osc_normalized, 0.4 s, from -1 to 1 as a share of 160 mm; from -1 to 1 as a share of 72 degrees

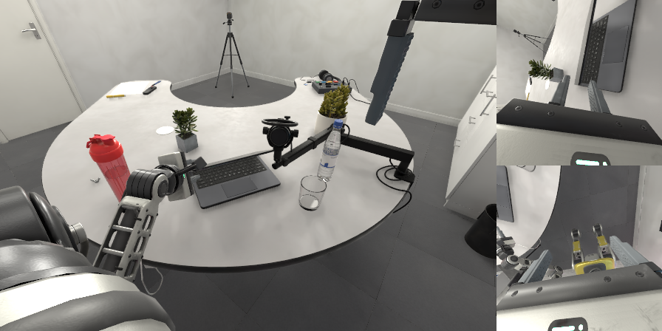R 340 28 483, 0 0 -100, 0 -100 0, 110. L 392 494 170, 78 40 -49, -27 -49 -83, 35. Camera 107 55 571, 61 50 -61, 64 -77 0

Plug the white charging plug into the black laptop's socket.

[0.000, 0.000, 0.000, 0.000, 0.000, 0.000, -1.00, 0.011, 0.006, -0.015, -0.013, 0.004, 0.009, 0.42]
